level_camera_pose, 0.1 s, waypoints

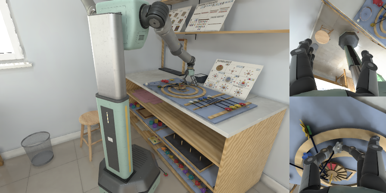R 434 470 1472, -3 100 1, 80 3 -61, 23, tips 0 -21 145, 23 89 140, 0 19 146, -23 90 139. L -219 -6 1557, 0 100 0, 84 0 -54, 126, tips 0 76 145, 23 -74 147, 0 -74 147, -23 -74 147. Base. Camera 1308, -1 38 92, 100 2 0
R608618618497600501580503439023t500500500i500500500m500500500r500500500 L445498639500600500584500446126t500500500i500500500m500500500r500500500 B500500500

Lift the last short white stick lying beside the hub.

R608611617497600501580503439013t500504499i500504496m500494499r500504497
